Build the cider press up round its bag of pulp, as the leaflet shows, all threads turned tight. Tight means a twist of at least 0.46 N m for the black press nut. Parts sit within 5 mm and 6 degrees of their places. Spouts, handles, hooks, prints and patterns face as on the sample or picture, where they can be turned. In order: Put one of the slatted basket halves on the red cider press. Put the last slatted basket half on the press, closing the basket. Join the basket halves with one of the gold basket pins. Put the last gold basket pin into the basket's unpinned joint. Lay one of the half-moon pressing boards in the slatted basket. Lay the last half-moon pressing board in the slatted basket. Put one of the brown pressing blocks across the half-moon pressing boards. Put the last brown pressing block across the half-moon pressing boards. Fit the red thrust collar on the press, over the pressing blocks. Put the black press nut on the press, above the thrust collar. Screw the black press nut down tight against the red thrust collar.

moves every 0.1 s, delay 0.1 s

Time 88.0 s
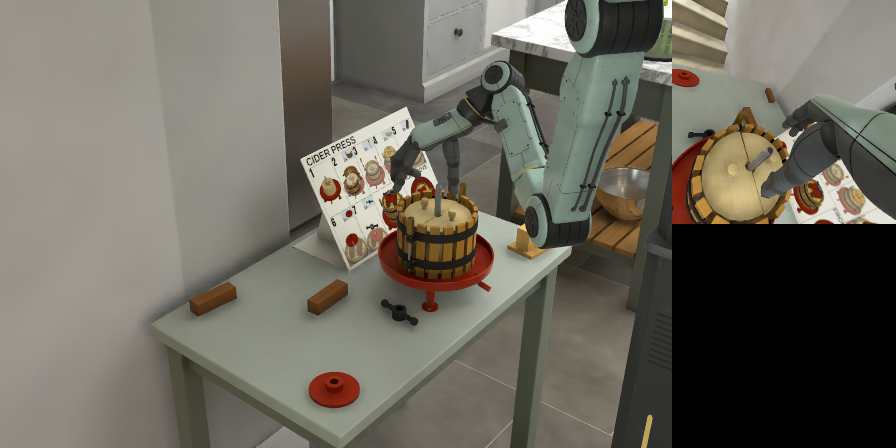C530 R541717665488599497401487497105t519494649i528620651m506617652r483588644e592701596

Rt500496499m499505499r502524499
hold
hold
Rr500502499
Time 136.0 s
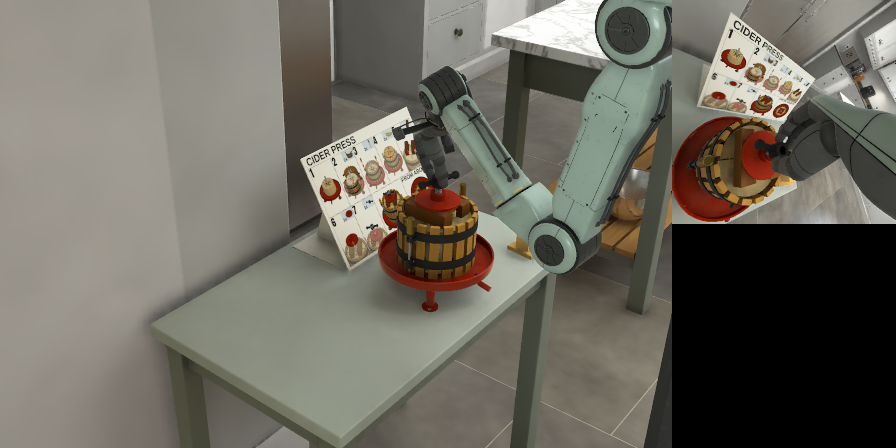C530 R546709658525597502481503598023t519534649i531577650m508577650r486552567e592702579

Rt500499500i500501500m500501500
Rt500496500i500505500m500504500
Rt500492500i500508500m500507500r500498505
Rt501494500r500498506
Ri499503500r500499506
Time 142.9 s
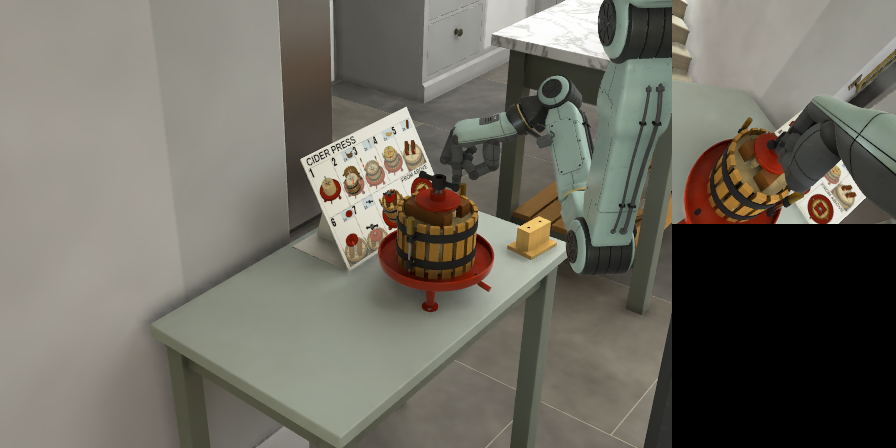C530 R555711655470595505406470515000t527552597i523556648m508552590r487548580e606703575

R476501493
R475500503i500501500
R477500511i499502501
R483500519
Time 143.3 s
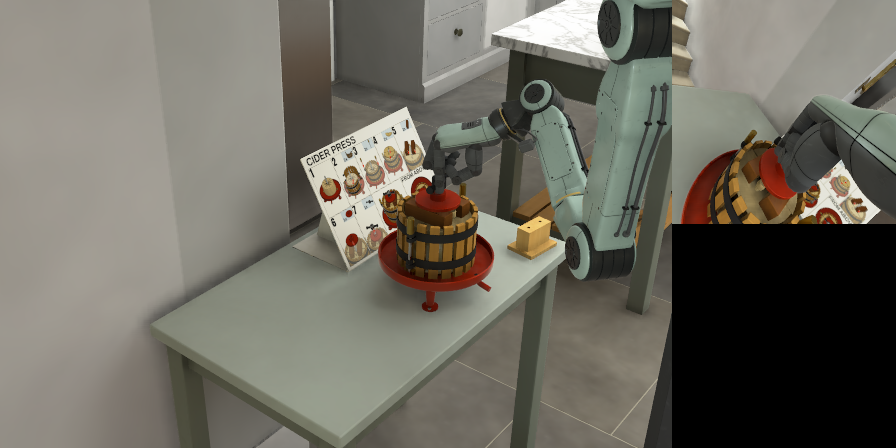C530 R545711652470595504406470515000t527552597i524555648m508552590r487548580e605703574

R490501524
R499501525i499503501
R507500524i499504501
R515500520i500501500
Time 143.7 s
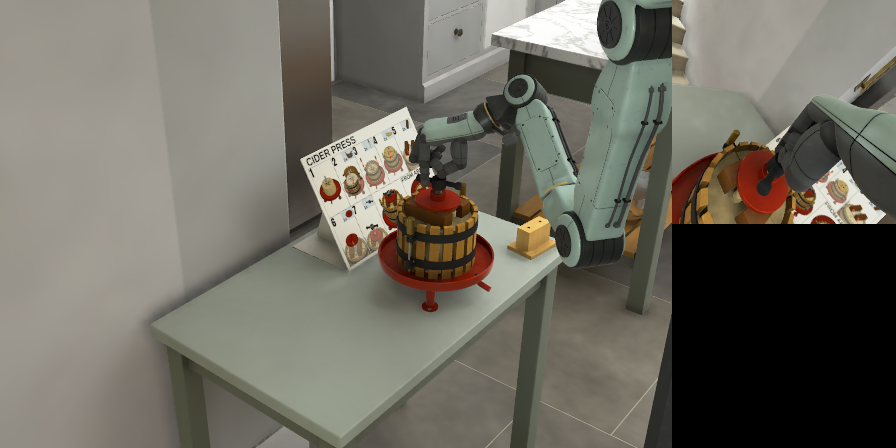C530 R540712661470595504406470514000t527553597i523557649m508552590r487548580e603702583

R521500514
R525500505i500496499
R525500497i500497499
R522500488i501495498
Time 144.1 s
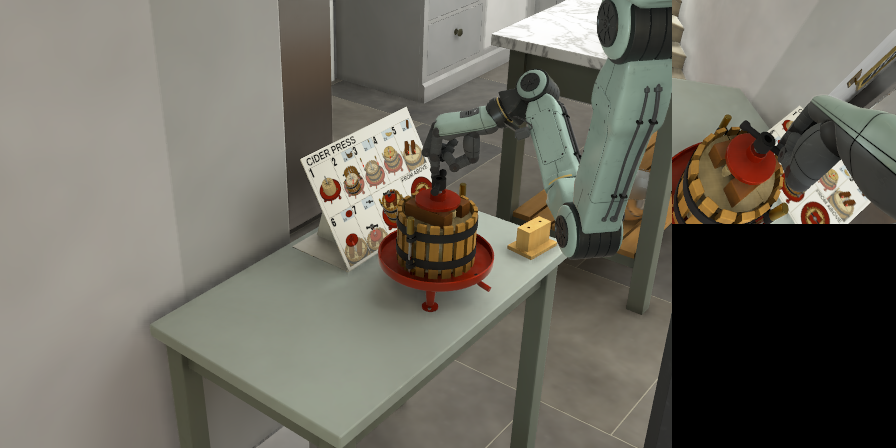C530 R549712667470595505406469515000t527553597i523561650m508552590r487548580e604701587

R518500482i500496499
R509500477
R501501475i500501500
R492501476
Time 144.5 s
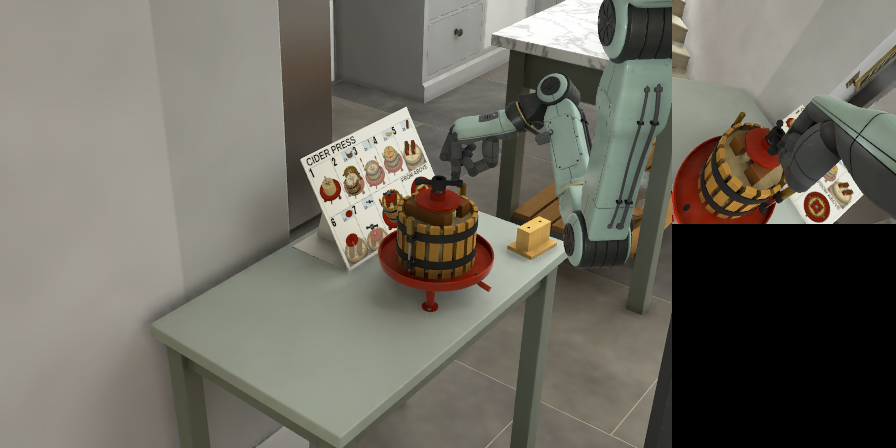C530 R556712660470595505406469515000t527553597i523557649m508552590r487548580e606703580

R485501479
R479501486
R475501494
R475500504i499503501
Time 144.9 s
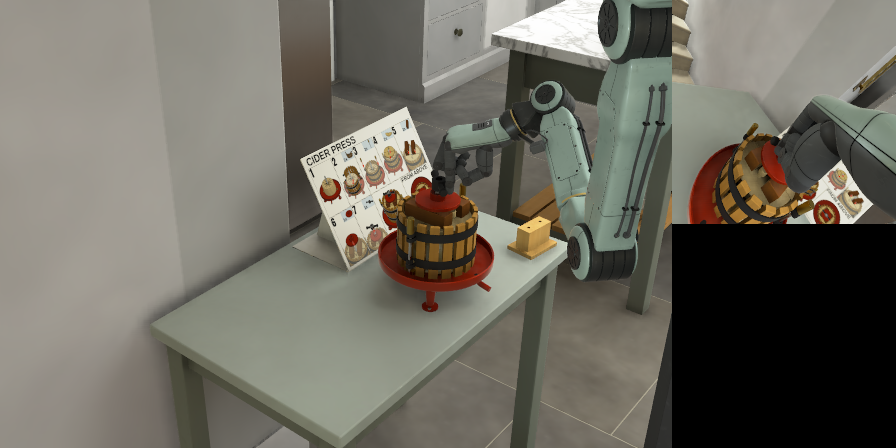C530 R552712651470595505406470515000t527552597i524556648m508552590r487548580e606704572

R478500512
R483500519
R490500524i499504501
R500500525
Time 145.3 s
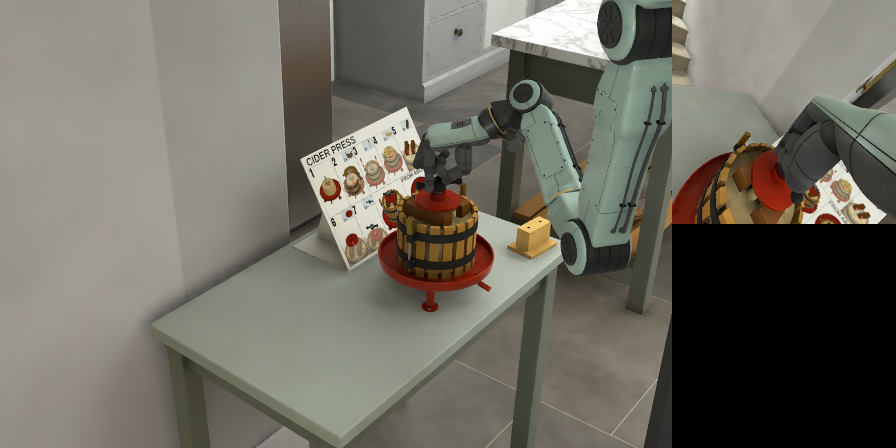C530 R541712655470595504406470514000t527553597i523557649m508552590r487548580e604703578

R508500524
R516500520i499503501
R521500514
R524500505
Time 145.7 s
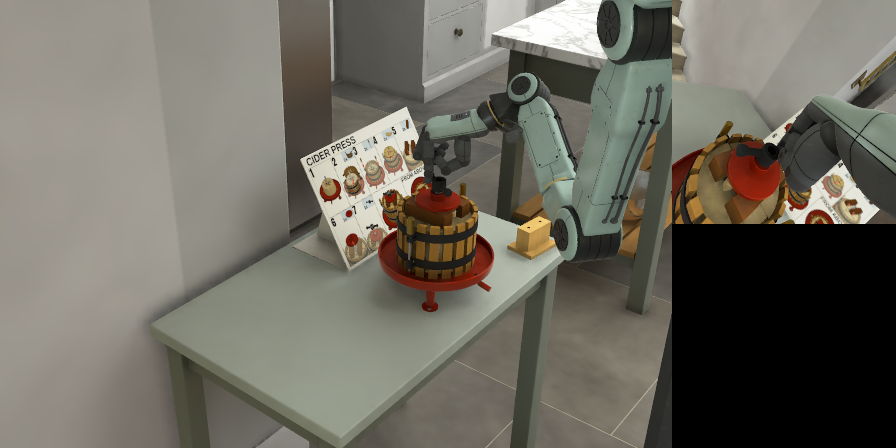C530 R544712665470595504406470515000t527553597i523559649m508552590r487548580e603701586

R525501496i500498499
R522501488i500497499
R517501481i500498499
R509500476i500497499
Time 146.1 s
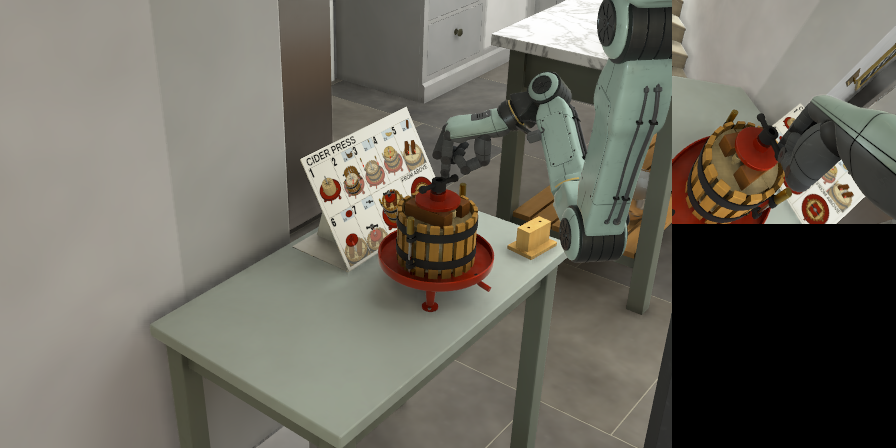C530 R554713664470595505406469515000t527553597i522562650m508552590r487548580e606702584

R501500474
R491500476i500496499
R484501480i500496499
R479501487i500496499
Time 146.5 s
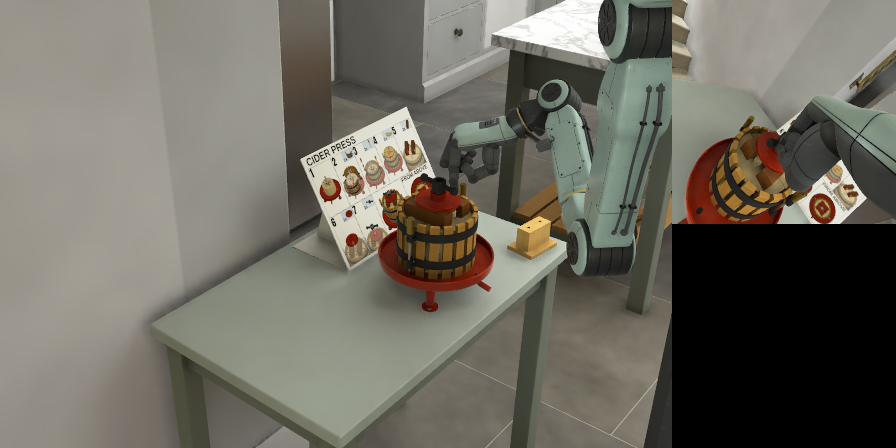C530 R555713654470595505406470515000t527553597i523558649m508552590r487548580e606703574

R475501495i500499499
R475500504
R478500512i499503501
R484500520
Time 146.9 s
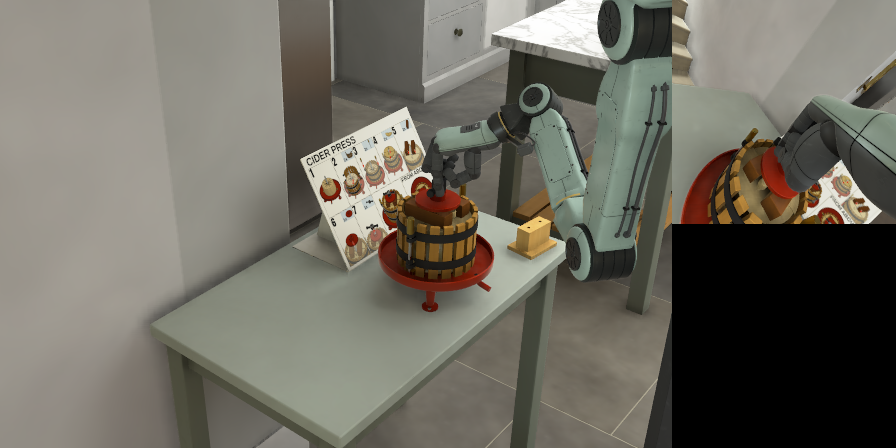C530 R545713652470595504406470515000t527553597i524552646m508552590r487548580e605703573

R491500524i499505502
R500500525
R508500524i499503501
R516500519i499503501
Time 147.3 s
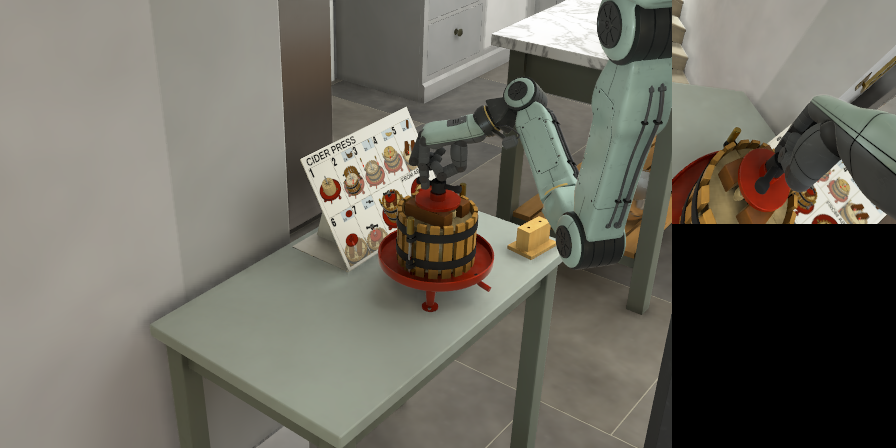C530 R541713661470595504406470514000t527553597i523557648m508552590r487548580e603702582

R522500513i499503501
R525500505
R524500497
R515500496i500497499
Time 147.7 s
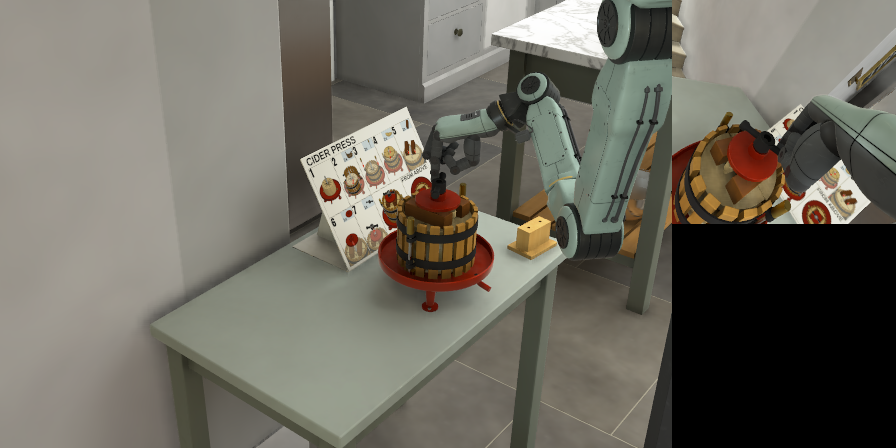C530 R549713667470595504406469515000t527553597i522563651m508552590r487548580e605701586

Ri501495498
Ri501494498
Ri501493498
R501500498i501491497
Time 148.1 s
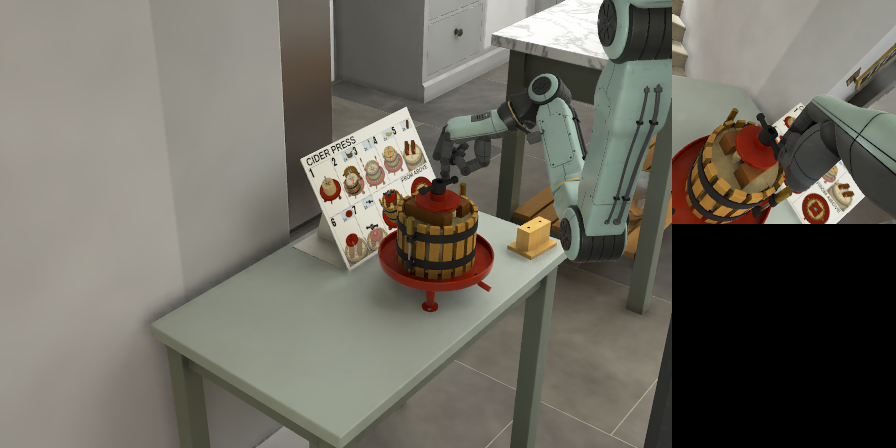C530 R553714666470595505406469515000t527553597i523561650m508552590r487548580e605702585

R507500490i502490496
R512500482i502490496
R508500477i502490496
R501500475
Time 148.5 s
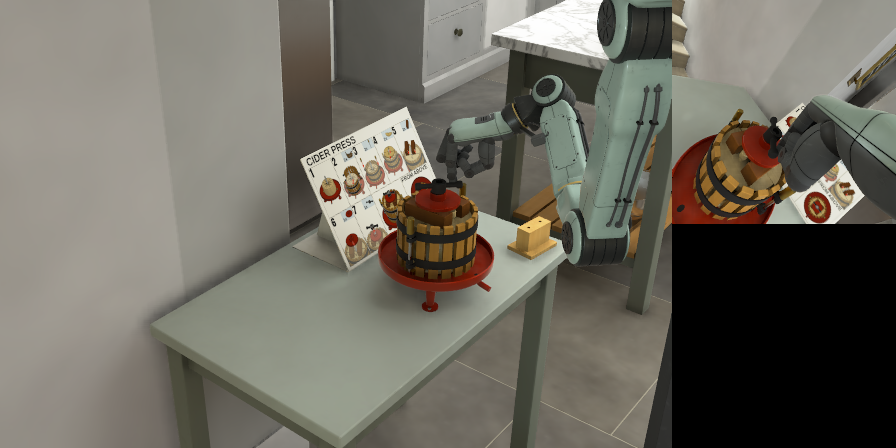C530 R555714662470595505406470515000t527553597i524554647m508552590r487548580e606702581

R492501476i501493497
R484501480
R478501488i500496498
R476500495i500497499
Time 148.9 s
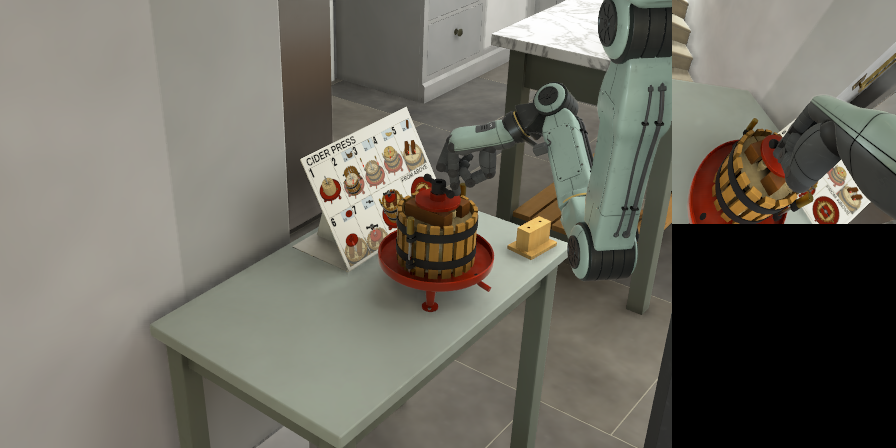C530 R552714652470595505406470515000t527552597i525548645m508552590r487548580e606704572

R478500502i500498499
R481500508
R486500511i500498499
R491500511
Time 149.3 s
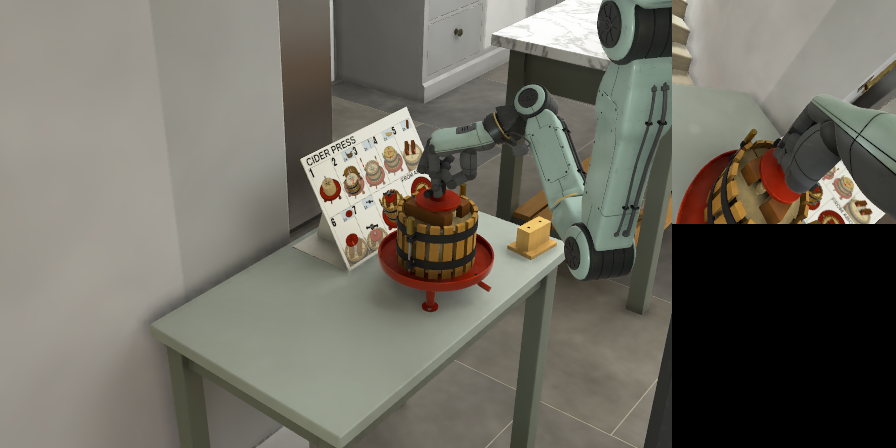C530 R543714652470595504406470515000t527552597i525547645m508552590r487548580e605703574

R495500510i500501501
R497500508i499502501
R498500506
hold
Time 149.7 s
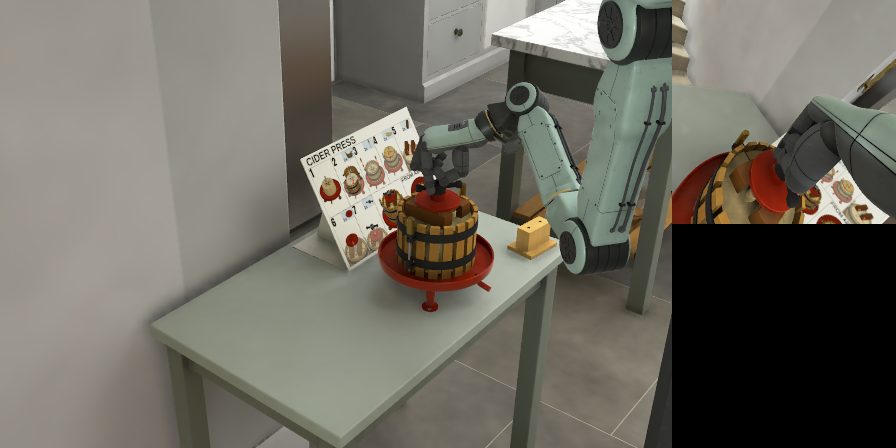C530 R540714656470595504406470514000t527552597i525547645m508552590r487548580e604703577

Ri499503501
Ri499504502
Ri499505502
R500500505i498507503
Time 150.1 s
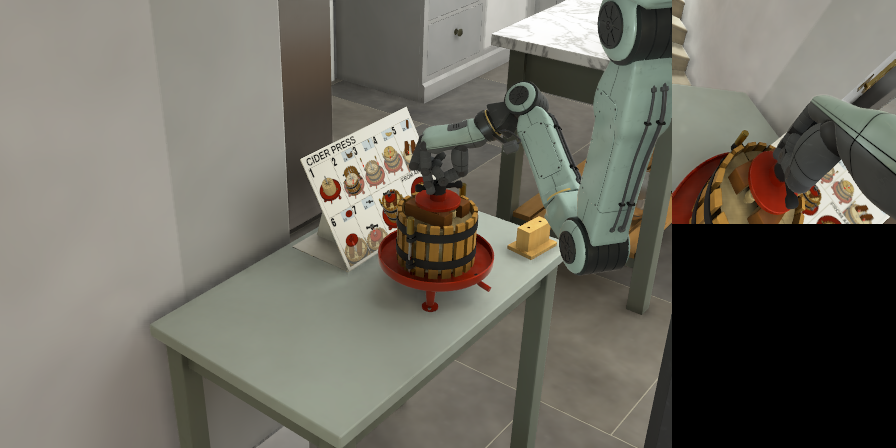C530 R540714656470595504406470514000t527552597i525546644m508552590r487548580e604703578

hold
R499500506i498509504
R499500507i498510504
hold
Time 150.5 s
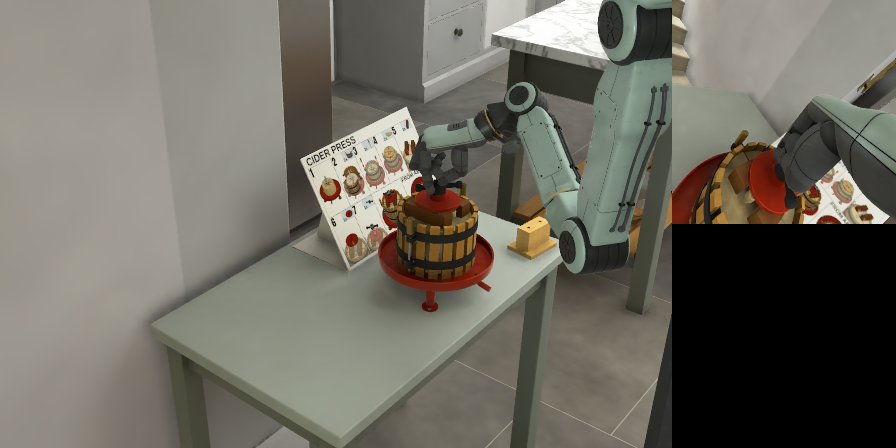C530 R540714656470595504406470515000t527552597i525546644m508552590r487548580e604703578

Ri498511504
hold
Ri497511505
R500500505
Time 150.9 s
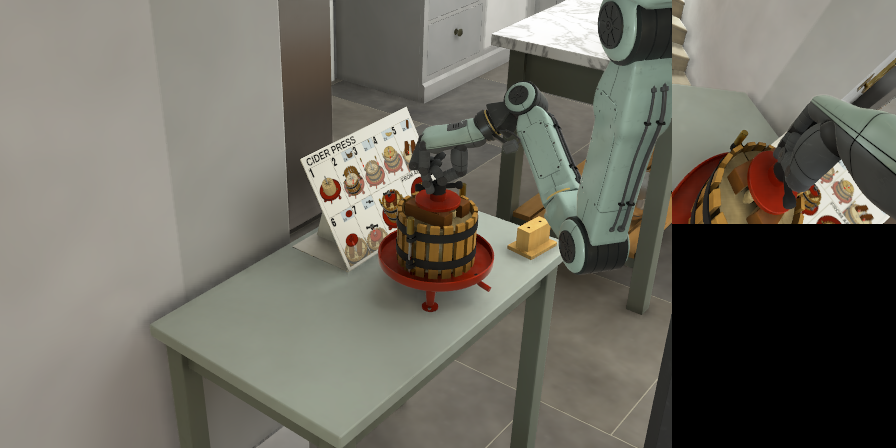C530 R540714656470595504406470515000t527553597i525547644m508552590r487548580e604703578

R502500502
R504499499
R506498494i498509503
R507494490
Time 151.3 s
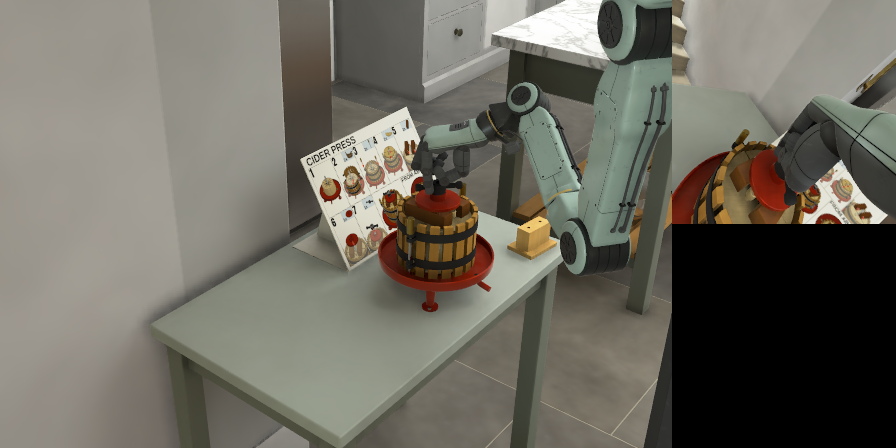C530 R541714655470595504406470515000t527553597i524554647m508552590r487548580e604703577

R505483491i499503501
R504470494
R507464492i500499500
R511462486
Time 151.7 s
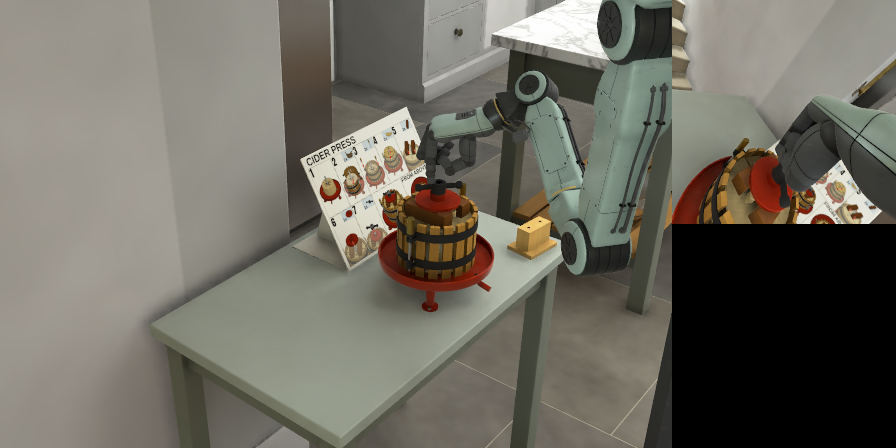C530 R543707652470595505406469515000t527553597i523559649m508552590r487548580e604703577

R516462481
R518463478
R516469480
R513475484
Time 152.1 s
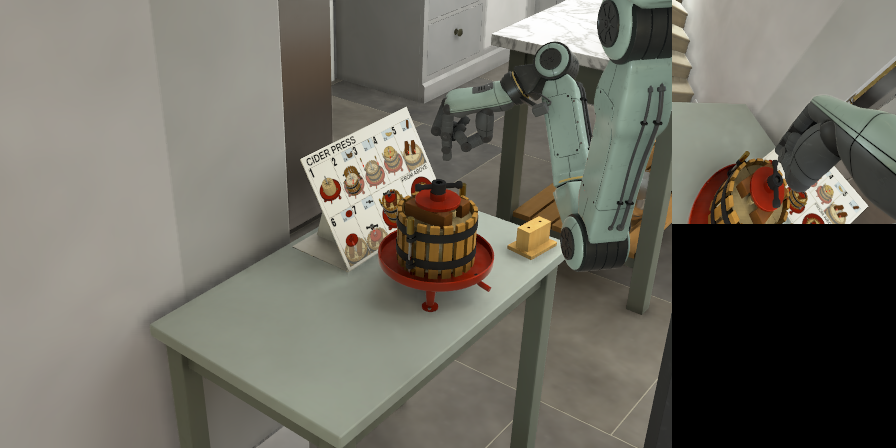C530 R550688643470595506406469515000t527553597i523557649m508552590r487548580e605703579

R509483489
R506490493
hold
hold
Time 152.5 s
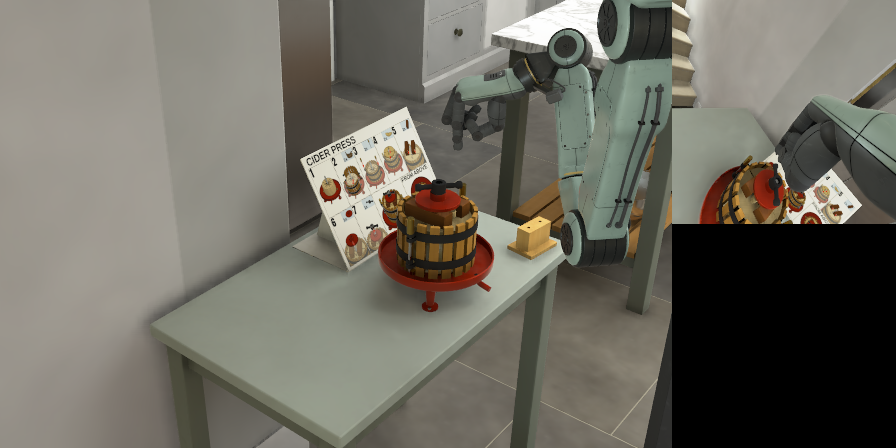C530 R553682639470595505406470515000t527553597i523557649m508552590r487548580e605702582

hold
hold
Rt500500508i499510503m500500505
Rt497490534i500529506m499502523
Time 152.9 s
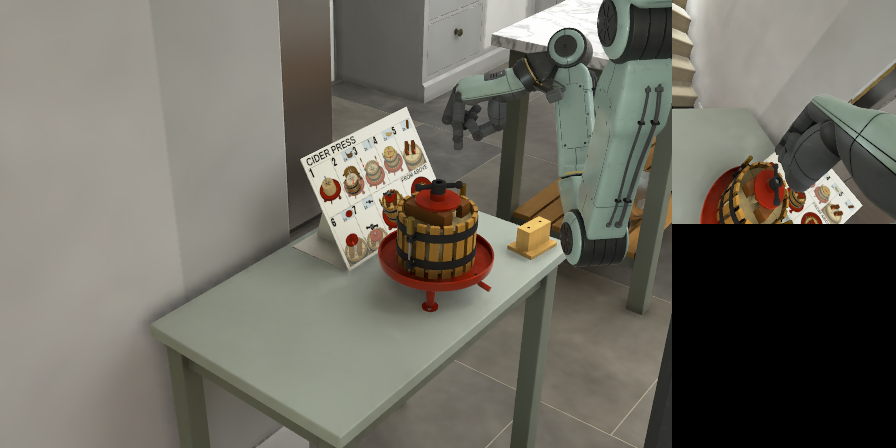C530 R553682639470595505406470515000t527553597i523557649m508552590r487548580e605702582

Rt494462551i502549504m498526549
Rt493440542i505554498m500564553
Rt496447520i506539496m501562536
Rt498467501i506520496m502543512
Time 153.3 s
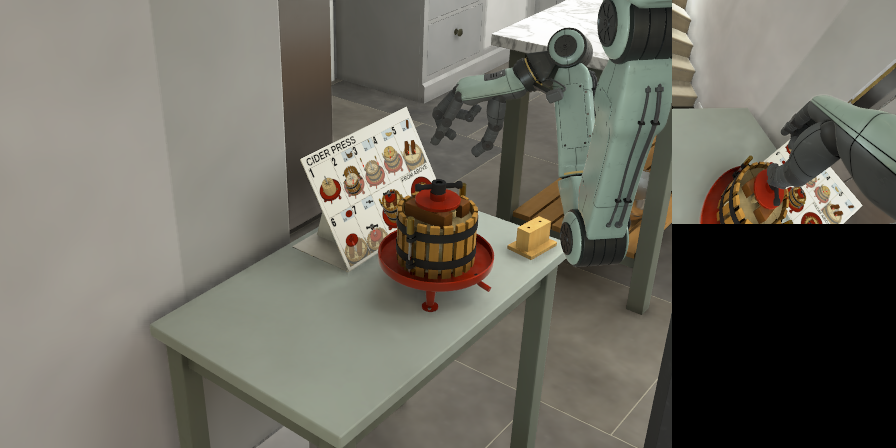C530 R553682639470595505406470515072t521509650i525610653m506592646r487548580e605702582

Rt499486497i504510497m501520500
Rm501511499
hold
Rm500503500
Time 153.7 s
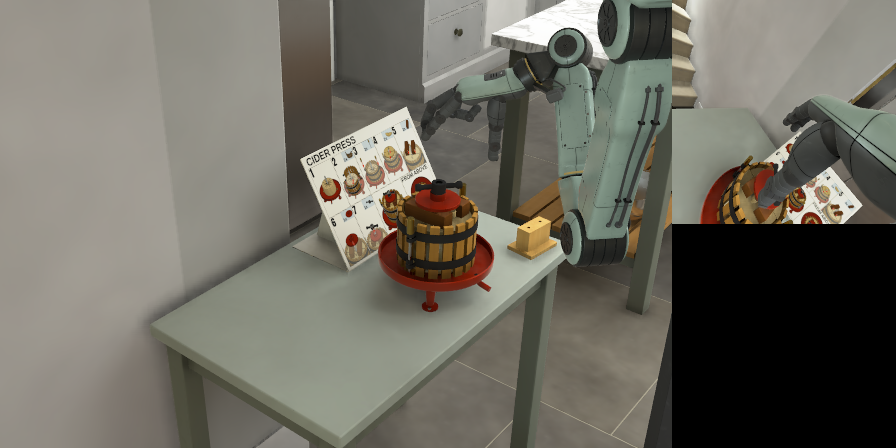C530 R553682639470595505406470515115t519487648i530625649m508624650r487548580e605702582

hold
hold
hold
hold
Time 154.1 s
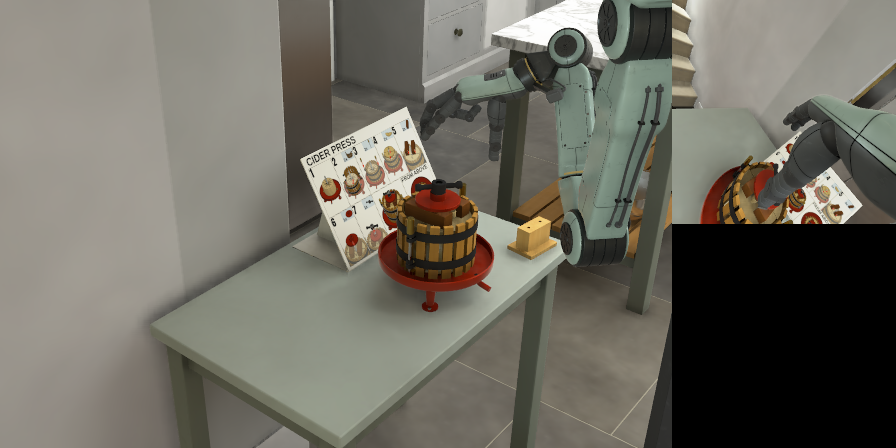C530 R553682639470595505406470515115t519487647i530625649m508626650r487548580e605702582

hold
hold
hold
hold
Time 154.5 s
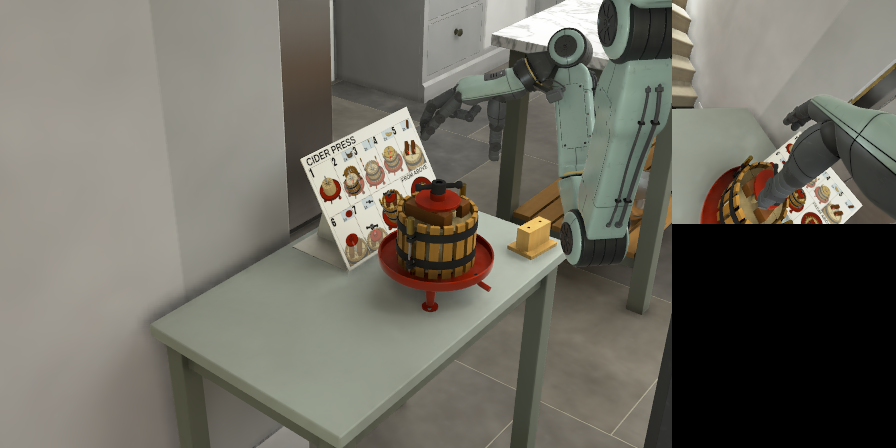C530 R553682639470595505406470515115t519487647i530625649m508626650r487548580e605702582

done
